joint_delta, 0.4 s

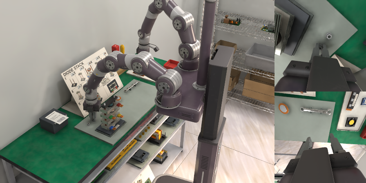R joints 20 22 25 108 0 24 -25, 387 -309 202, 1 -1 -100, 9 -100 1, 63. L joints -7 65 24 58 1 33 109, 533 129 29, -1 0 -100, 98 22 -1, 12. Torso joints 836. Base. Camera -354 1568 1324, 32 -77 -55, -92 -39 0

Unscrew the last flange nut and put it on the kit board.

L500502501500500499500521 B500500500
